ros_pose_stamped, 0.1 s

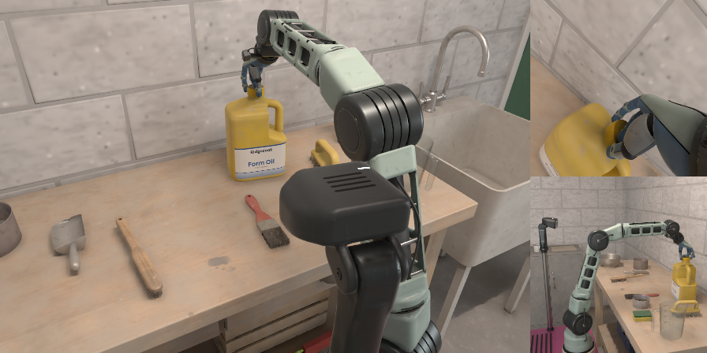R 909 -65 1145, 2 0 -100, 100 3 2, 16, tips 5 17 105, 21 61 106, 7 30 85, -13 65 102, -24 81 89. Camera -75 411 1560, 75 -39 -54, -46 -89 1
pose: {position: {x: 0.9087, y: -0.0648, z: 1.1447}, orientation: {x: 0.696, y: 0.718, z: 0.006, w: 0.007}}
gripper: {position: 0.0158}
thumb: {thumb_x: 0.0053, thumb_y: 0.0169, thumb_z: 0.1053}
index: {index_x: 0.0206, index_y: 0.0606, index_z: 0.1056}
middle: {middle_x: 0.0066, middle_y: 0.0302, middle_z: 0.0852}
ring: {ring_x: -0.0133, ring_y: 0.0654, ring_z: 0.1017}
little: {little_x: -0.0244, little_y: 0.0810, little_z: 0.0895}

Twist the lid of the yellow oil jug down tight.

pose: {position: {x: 0.9121, y: -0.0626, z: 1.1253}, orientation: {x: 0.753, y: 0.658, z: 0.003, w: -0.006}}
gripper: {position: 0.0007}
thumb: {thumb_x: 0.0106, thumb_y: 0.0528, thumb_z: 0.0931}
index: {index_x: 0.0187, index_y: 0.0475, index_z: 0.1022}
middle: {middle_x: 0.0045, middle_y: 0.0361, middle_z: 0.0923}
ring: {ring_x: -0.0111, ring_y: 0.0473, ring_z: 0.0973}
little: {little_x: -0.0233, little_y: 0.0809, little_z: 0.0895}
